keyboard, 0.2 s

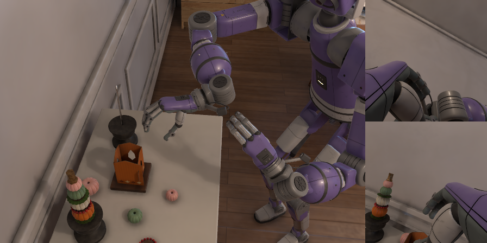R -79 771 756, -52 78 -34, -83 -55 2, 50, tips 15 14 125, 21 79 125, 4 79 125, -12 80 122. L 153 715 741, -49 -9 87, 44 84 33, 40, tips 15 -19 124, 21 -74 125, 4 -74 125, -13 -75 122. Base. Camera 994, -1 69 72, 100 1 0

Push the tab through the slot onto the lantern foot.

esc
